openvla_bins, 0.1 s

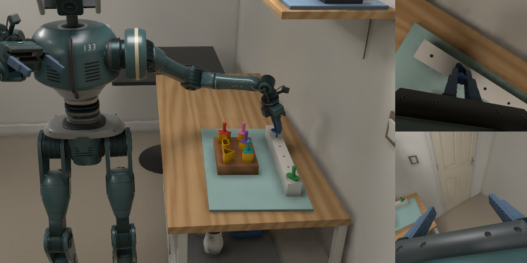R -409 -164 1303, 78 54 -32, -47 17 -86, 110. L 330 -20 2011, 30 78 54, 38 42 -82, 14. Base. Camera 1797, 2 -89 -45

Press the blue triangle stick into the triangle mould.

128 128 128 128 128 128 255 126 112 119 128 131 129 0 128 128 128
